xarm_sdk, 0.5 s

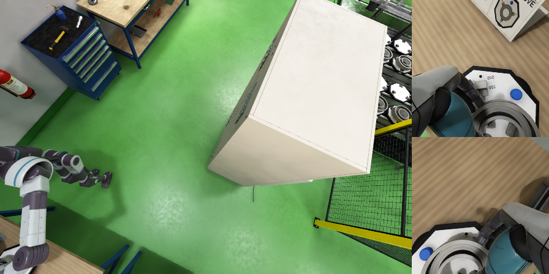R 729 -34 157, 15 65 -75, 3 -76 -65, 50, tips 21 23 153, 30 93 155, 6 95 154. L 751 87 160, -12 -66 -74, -33 -68 66, 51, tips 22 -23 153, 29 -93 155, 6 -94 155. Base. Camera -66 1222 1769, -32 3 -95, -21 97 11
right.set_servo_cartesian([729.1, -33.7, 157.2, -138.7, -7.5, -4.5])
right.set_gripper_position(360)
right.move_thumb(21.4, 22.8, 153.4)
right.move_index(30.3, 92.7, 154.7)
right.move_middle(5.8, 94.5, 154.5)
left.set_servo_cartesian([750.6, 86.7, 159.8, 138.1, -7.7, -18.9])
left.set_gripper_position(362)
left.move_thumb(21.6, -22.6, 152.9)
left.move_index(29.5, -93.1, 154.5)
left.move_middle(5.8, -94.3, 154.8)
base.move(0.0, 0.0, 0.0)

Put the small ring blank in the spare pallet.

right.set_servo_cartesian([724.9, 35.1, 161.2, -134.8, -8.4, -3.8])
right.set_gripper_position(253)
right.move_thumb(21.4, 22.7, 153.4)
right.move_index(29.1, 67.8, 149.0)
right.move_middle(7.4, 64.0, 145.1)
left.set_servo_cartesian([740.0, 106.8, 162.2, 134.6, -8.5, -19.7])
left.set_gripper_position(254)
left.move_thumb(21.7, -22.5, 152.9)
left.move_index(29.1, -70.6, 150.3)
left.move_middle(7.2, -63.8, 144.3)
base.move(-0.1, 0.1, 0.0)
